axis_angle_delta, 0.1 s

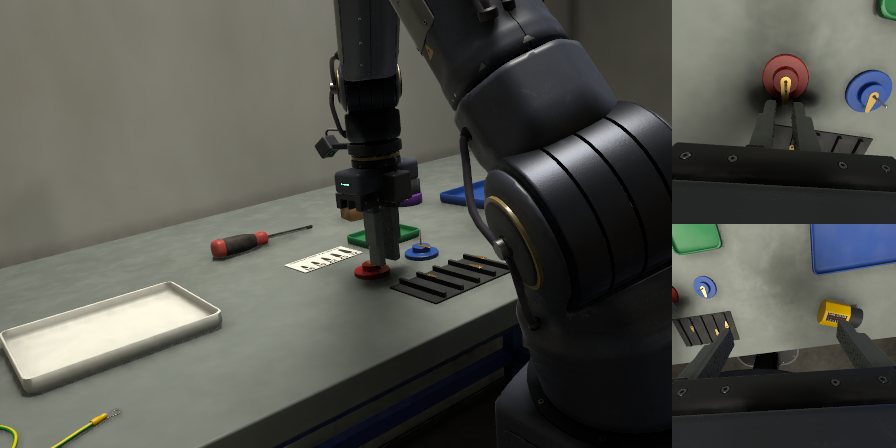R 469 -176 234, 0 0 -100, 0 -100 0, 110. L 453 94 34, 0 0 -100, 15 -99 0, 17. Camera -192 552 288, 83 -50 -25, -54 -84 -11

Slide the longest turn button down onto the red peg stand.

right position: 0.0 0.0 0.0; rotation: -0.20 -0.98 0.02 0.1
left position: -0.1 0.0 3.0; rotation: -0.35 -0.82 -0.46 0.1
